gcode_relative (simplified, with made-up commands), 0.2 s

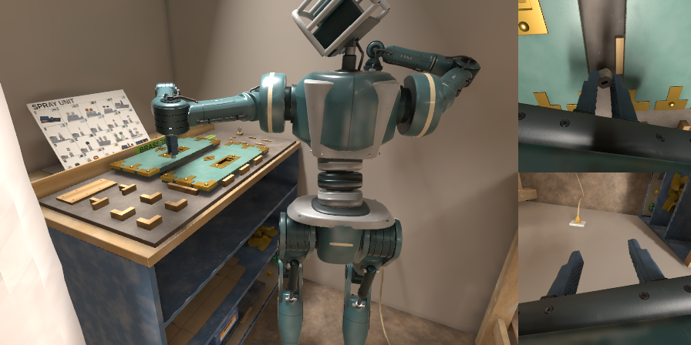R 359 -139 228, 0 0 -100, 0 100 0, 60. L 103 579 104, -1 1 -100, -59 -81 0, 18. Base. Camera -906 136 461, 91 12 -39, 12 -99 -1

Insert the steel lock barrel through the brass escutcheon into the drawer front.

T2 G91 G1 X28.8 Y-35.7 Z0.1 A-0.3 B0.0 C-6.7 S0.0
